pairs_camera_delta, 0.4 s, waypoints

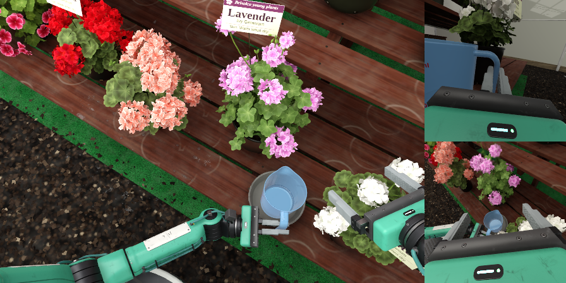R 278 82 622, -29 -45 85, 92 -36 13, 110. L 203 243 945, 98 0 -20, -8 93 -35, 10. Camera 1348, 0 -40 -92

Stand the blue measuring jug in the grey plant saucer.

R: position x=+0 y=+0 z=+0 rotation rx=+0.0 ry=+0.1 rz=+0.0 | L: position x=+1 y=+0 z=+11 rotation rx=+0.6 ry=+0.0 rz=+0.0 grip=-9
